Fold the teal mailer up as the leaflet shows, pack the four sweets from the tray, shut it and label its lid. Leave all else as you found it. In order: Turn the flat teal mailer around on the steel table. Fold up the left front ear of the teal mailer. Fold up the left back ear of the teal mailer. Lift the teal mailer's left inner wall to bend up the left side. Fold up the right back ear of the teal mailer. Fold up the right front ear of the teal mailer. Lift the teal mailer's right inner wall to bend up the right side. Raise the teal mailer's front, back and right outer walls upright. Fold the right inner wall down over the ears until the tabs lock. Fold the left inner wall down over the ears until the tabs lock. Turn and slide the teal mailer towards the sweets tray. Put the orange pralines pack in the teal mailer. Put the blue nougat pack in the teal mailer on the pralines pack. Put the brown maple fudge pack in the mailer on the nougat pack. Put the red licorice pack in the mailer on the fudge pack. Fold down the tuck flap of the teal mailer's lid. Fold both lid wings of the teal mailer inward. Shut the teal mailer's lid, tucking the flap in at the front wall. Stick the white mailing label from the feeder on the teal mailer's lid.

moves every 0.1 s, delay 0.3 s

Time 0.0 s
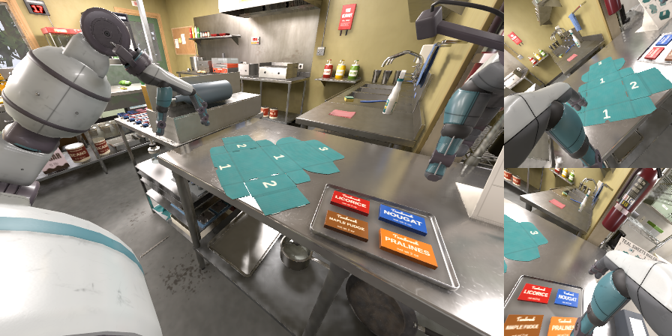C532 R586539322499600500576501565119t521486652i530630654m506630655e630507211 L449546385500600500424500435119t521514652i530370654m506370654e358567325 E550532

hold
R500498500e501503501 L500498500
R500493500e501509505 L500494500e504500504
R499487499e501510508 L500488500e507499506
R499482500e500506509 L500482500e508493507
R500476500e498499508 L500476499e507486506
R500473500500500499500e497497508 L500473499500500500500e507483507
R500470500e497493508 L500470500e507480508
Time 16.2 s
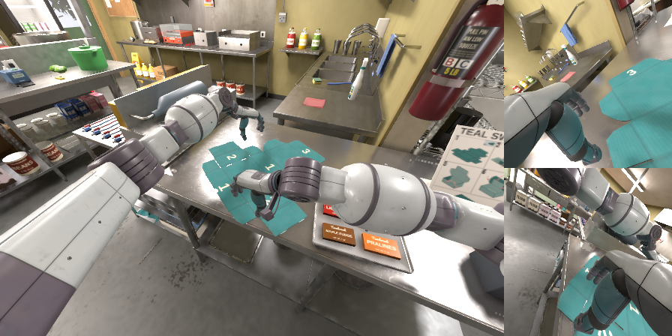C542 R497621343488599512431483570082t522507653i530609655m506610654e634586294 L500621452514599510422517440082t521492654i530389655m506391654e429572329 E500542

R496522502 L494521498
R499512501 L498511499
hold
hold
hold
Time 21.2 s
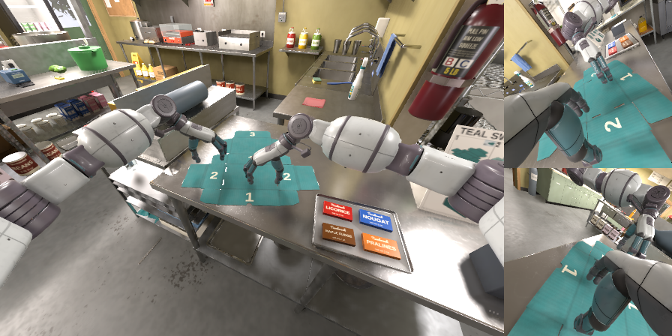C542 R512629376498600494400499505083t521506653i530609655m506610654e624570309 L455621401510599501401510487082t522493653i530391655m506391654e376581302 E500542

R501501500
L500501500
L500501501
hold
hold
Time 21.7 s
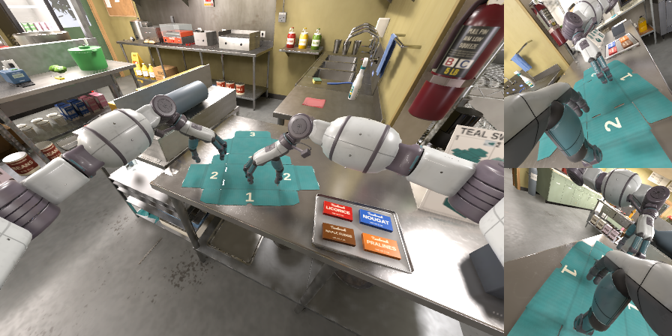C542 R512629376498600494400499505083t521506653i530609655m506610654e624570309 L455621401510599501401510487082t522493653i530391655m506391654e376580302 E500542

hold
Li500499500m500501500
Lt500505500i498494500m500514498
Lt500512500i495487500m501541477
Lt500517499i493484499m502549455
Lt500515498i494490499m502536449
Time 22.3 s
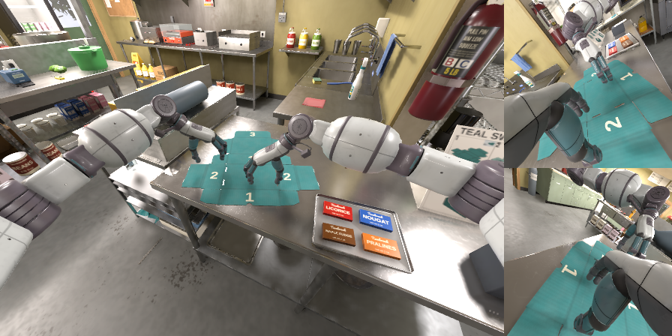C542 R512629376498600494400499505083t521506653i530609655m506610654e624570309 L455621402510599501401510487082t522493653i530391655m506391654e376581302 E500542

Li497493498
hold
Lm500501493
Lm500500494
Lm500500496
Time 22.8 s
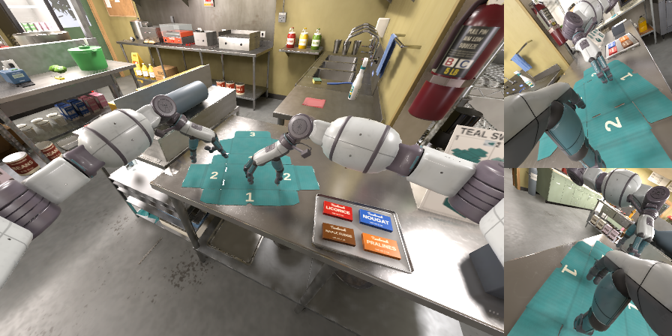C542 R512629376498600494400499505083t521506653i530609655m506610654e624570309 L455621402510599501401510487083t521512652i522373654m508445601e376581302 E500542

hold
L500501495t500492502i500503501
L500503483500502500500t500488502i500506502
R500500500 L499505472500504501500t500486501i500509502
L499506467500505501500t500488500i500510501
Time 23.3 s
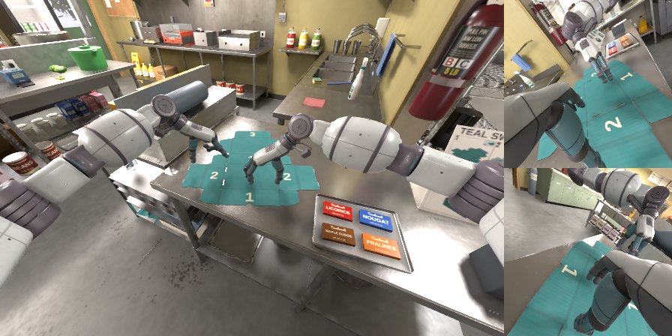C542 R512629376498600494400499505083t521506653i530609655m506610654e624570309 L455621402510599501401510487085t521513652i522370653m508446593e376581302 E500542

L499506466500505501500t500490500i500510500
L499507467499505501500t499490500i499510500
L499506468499505501500t500491498i499510500e484500484
L500506468499505500500t501490491i500510498e484499484
L500506468499505500500t502489483i500509493
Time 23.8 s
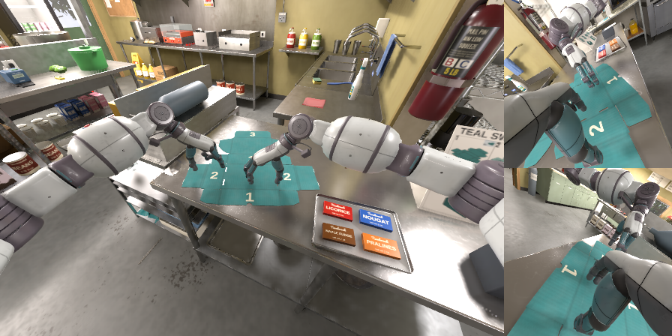C542 R512629376498600494400499505083t521506653i530609655m506610654e624570309 L455624388509600501401509494060t522495653i522384655m508446593e369583295 E500542

L499507467499505501500t502491482i501509488
L499506472499504501500t501496490i502509485
L499503485t501496495i503509487
L501501496t501494498i500501503m500500499
Lt500500499i499497503m501500500
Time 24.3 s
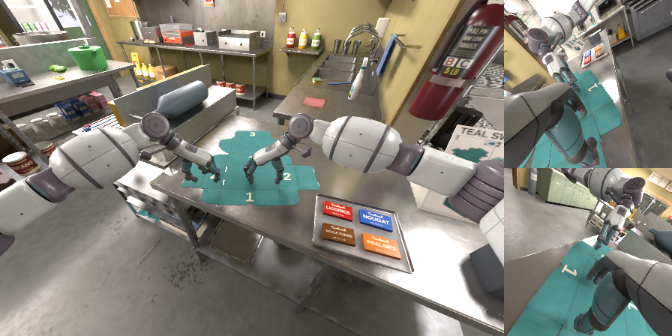C542 R512629376498600494400499505083t521506653i530609655m506610654e624570309 L455627371507600500400507502034t523478638i522401648m508446593e361583286 E500542

L500500500500501500500t500499500i501502497m501500500
Li501502492m500500501
Li501503495m499500500
L500500500t500497499i500501500
Lt499500500i500502500
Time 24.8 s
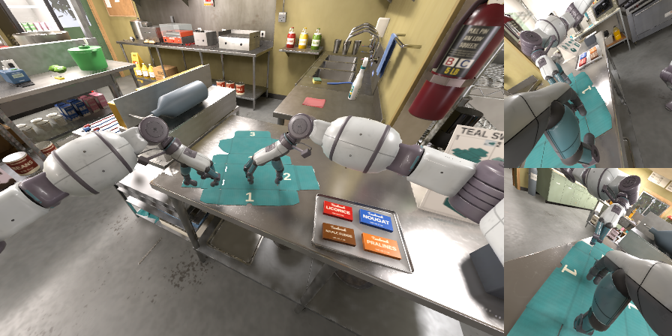C542 R512629376498600494400499505083t521506653i530609655m506610654e624570309 L455627367506600499400507504028t524474633i524407640m509446593e360583283 E500542

R500504499500499500500 Lt500501500
R500509498500498500500 Lt500501500
R500513498
R500513499500499500500
R500509500
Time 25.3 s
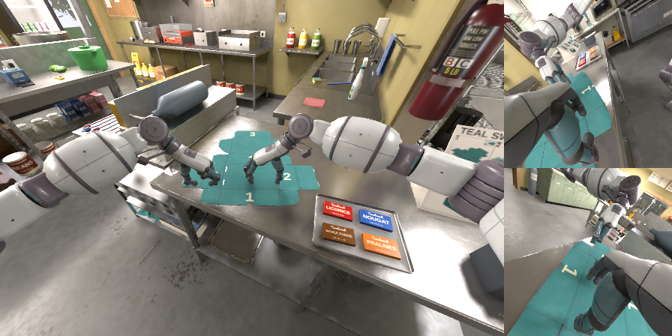C542 R512630376498600495400499504083t521506653i530609655m506610654e624570309 L455627367506600500400507505024t524473633i525410636m508446593e360583284 E500542

R501508500
hold
Rt500501501
L500501501
L502510499500499500500
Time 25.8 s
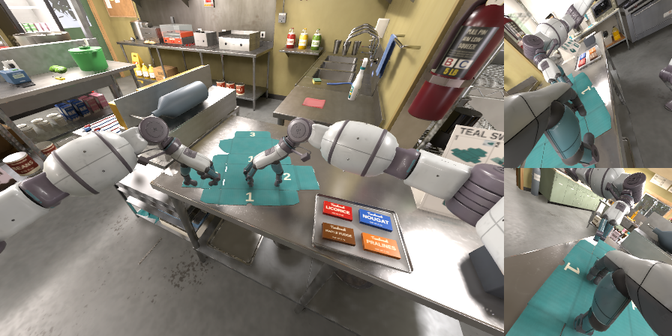C542 R512633376498600495400498503083t521506653i530609655m506609654e624572309 L455627367506600500400506505025t524473633i525410635m508446593e360583284 E500542

Rm500500501 L504522497500498500500
L504527497
L502524499500499500500
Rt499499500 L503515501
Rt500501500i500498500 L506506501e502500502
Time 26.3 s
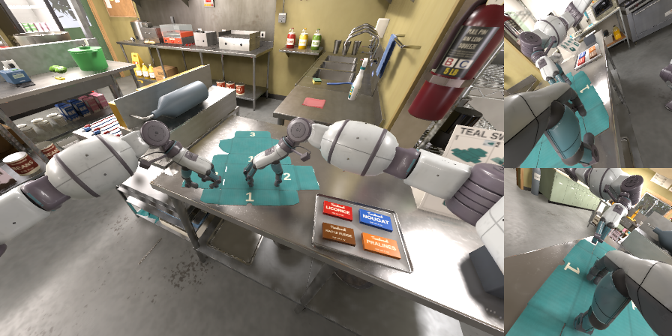C542 R512633376499600495400499503082t522507654i530609655m506609654e624572309 L455632366507600500400507503025t524473633i525410635m508446593e360585283 E500542

Rm500499500 L508502501e502498504
L509502501i499498501
L507502501i499497501
hold
Lt500499500
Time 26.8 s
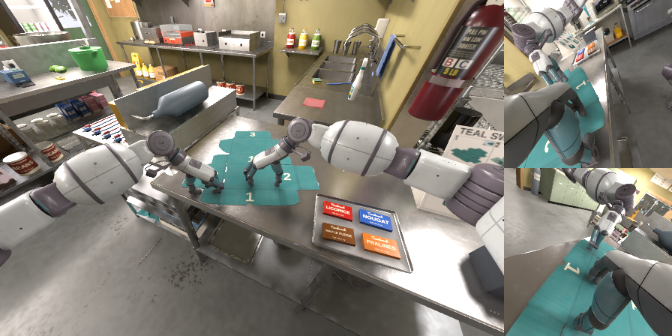C542 R512633376499600495400499503081t522506654i530608655m506609654e624572309 L458638366507600500400507503024t524473633i525412634m508446593e361587283 E500542

Li500497501
hold
L504497501t500498499
L504491501
L506485501t499497499i499500501
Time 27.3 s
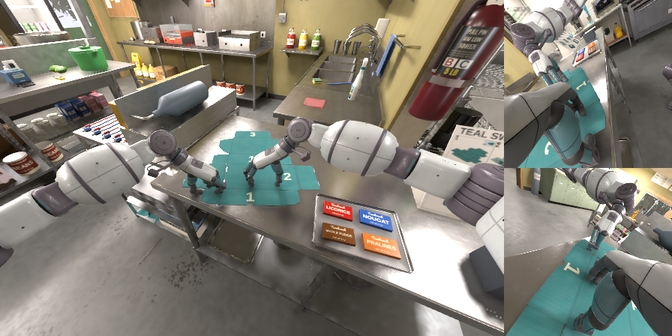C542 R512633376499600495400499503082t521506653i530607655m506608653e624572309 L459638366506600500400506502026t524475634i525410635m508446593e361587284 E500542

L507482501i500502500
L510481501t499496498
L513481501
L517482501t499495498
Rm500502501 L519484501
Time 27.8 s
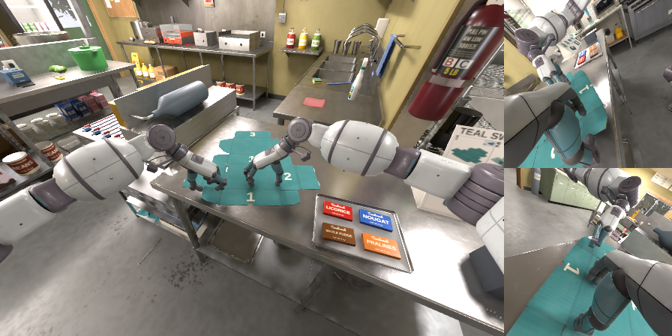C542 R513633376499600495400499503082t521505653i530607655m506607653e624572309 L460632366506600500400506502027t525475634i525409636m508446593e361586284 E500542

L515491501
Lt498496499
hold
Ri500501500
Lt499498501
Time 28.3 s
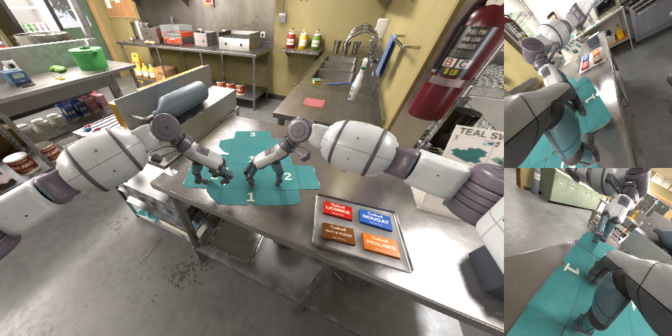C542 R512633376499600495400499503082t521505653i530607655m506607653e624572309 L466623366506600500400506502025t525473632i525410636m508446593e363584289 E500542

L494504500499500495500t499498502
L480505498499500490500e484504478
L474513495499500488500t499499502e481507471
L478523491500500489500t500501501e485511472
L495528489500500493500t501502500e493513481
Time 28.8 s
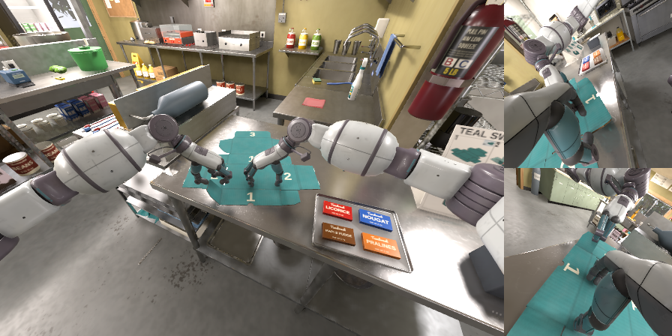C542 R512633376499600495400499503082t521505653i530608655m506607654e624572309 L464624365510599500401510502023t523472633i525410636m508446593e363584287 E500542

Ri500499500 L512524491t501502500
L516514495
L510508498
Lt500501500
hold
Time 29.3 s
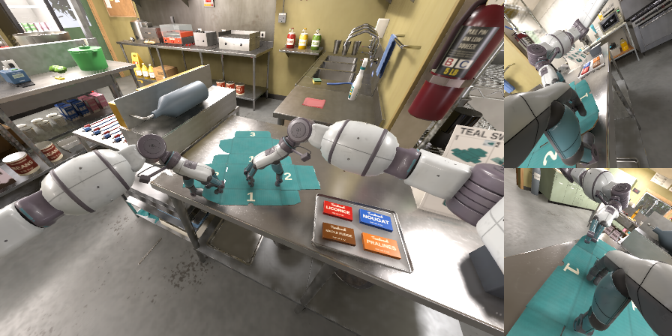C542 R512633376499600495400499503082t521505653i530608655m506607654e624572309 L462634360523597500403523502024t524472634i525410636m508446593e358589277 E500542

Ri500501500
Rt500502500
L501499501500500501500t500498500i500503500
L506493500503500503500t500495500i500505500
L512488499507500505500i500505500
L516485498509500507500t501498500i501505500
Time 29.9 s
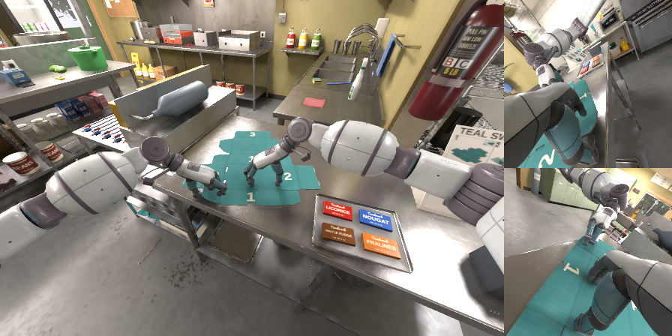C542 R512633376499600495400499503082t521505653i530608655m506607654e624572309 L463635360523597500403523502025t524473634i525410636m508446593e358590277 E500542

L517486498509499508500t501503500i501505500
L519489499510499510500i501505500
Rt500502500 L521493499511498512500t500502499i501505500
L521496500510497513500i501505500
L520500501509497514500i500505500
